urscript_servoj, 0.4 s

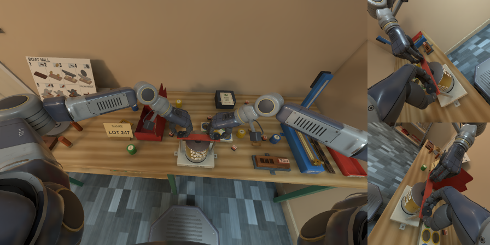R joints 55 81 -97 102 102 -55 -39, 429 -112 208, 0 0 -100, 18 98 0, 19, tips 12 29 124, 25 62 126, 6 64 125, -10 42 56, -22 42 51. L joints 40 83 -97 96 106 -54 -43, 430 43 208, 1 0 -100, 1 100 0, 19, tips 17 -28 124, 23 -63 125, 6 -61 125, -10 -41 57, -21 -40 52. Torso joints 641. Base. Camera 108 5 714, 60 5 -80, 8 -100 0
servoj([0.9536, 1.4105, -1.6865, 1.7813, 1.7810, -0.9538, -0.6868]) # right
rq_move(205) # right
set_thumb([0.012, 0.029, 0.124]) # right
set_index([0.025, 0.062, 0.126]) # right
set_middle([0.006, 0.064, 0.125]) # right
set_ring([-0.010, 0.042, 0.056]) # right
set_little([-0.022, 0.042, 0.051]) # right
servoj([0.7022, 1.4469, -1.6962, 1.6781, 1.8518, -0.9380, -0.7468]) # left
rq_move(204) # left
set_thumb([0.017, -0.028, 0.124]) # left
set_index([0.023, -0.063, 0.125]) # left
set_middle([0.006, -0.061, 0.125]) # left
set_ring([-0.010, -0.041, 0.057]) # left
set_little([-0.021, -0.040, 0.052]) # left
set_torso([0.641])
set_base([0.000, 0.000, 0.0000])

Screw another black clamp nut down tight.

servoj([1.0113, 1.3088, -1.6765, 2.0283, 1.1054, -0.9779, 0.2979]) # right
rq_move(247) # right
set_thumb([0.021, 0.056, 0.114]) # right
set_index([0.021, 0.047, 0.120]) # right
set_middle([0.006, 0.051, 0.119]) # right
set_ring([-0.011, 0.043, 0.056]) # right
set_little([-0.021, 0.041, 0.052]) # right
servoj([0.5072, 1.4033, -1.5976, 1.3735, 2.0510, -1.3745, -1.4065]) # left
rq_move(244) # left
set_thumb([0.014, -0.051, 0.116]) # left
set_index([0.021, -0.049, 0.120]) # left
set_middle([0.006, -0.047, 0.119]) # left
set_ring([-0.010, -0.043, 0.056]) # left
set_little([-0.022, -0.042, 0.051]) # left
set_base([0.000, 0.000, 0.0003])
